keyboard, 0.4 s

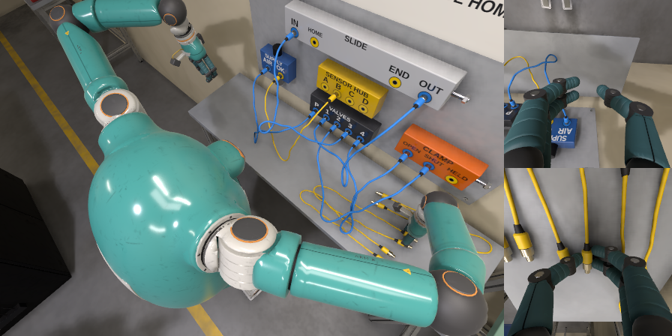R 379 898 235, 5 100 -2, 65 -2 76, 10, tips 0 -15 145, 12 13 146, -12 12 146. L -239 617 733, 10 99 9, -68 0 73, 25, tips 0 22 145, 12 -20 146, -12 -21 146. Base. Camera 1675, -11 86 49, 99 13 0

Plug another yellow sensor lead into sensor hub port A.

R> r8 x10 thumb 0 2 -1 index 0 -2 -1 middle 0 -2 -1
